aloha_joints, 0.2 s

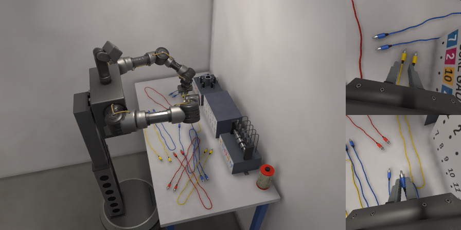R joints 94 11 -116 90 -38 6 -93, 543 24 120, 4 45 -89, 100 -9 0, 13. L joints 89 20 -123 68 -79 -7 48, 597 368 62, 2 45 -89, 100 -4 0, 26. Torso joints 940. Base. Camera 145 -1315 1413, 15 72 -67, 97 -24 -4
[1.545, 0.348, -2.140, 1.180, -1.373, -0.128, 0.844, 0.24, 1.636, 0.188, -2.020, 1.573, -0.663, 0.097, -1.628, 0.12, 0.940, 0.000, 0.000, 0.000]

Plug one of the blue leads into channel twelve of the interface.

[1.545, 0.347, -2.140, 1.180, -1.373, -0.128, 0.844, 0.24, 1.635, 0.219, -1.994, 1.612, -0.690, 0.005, -1.483, 0.00, 0.940, 0.000, 0.000, 0.000]
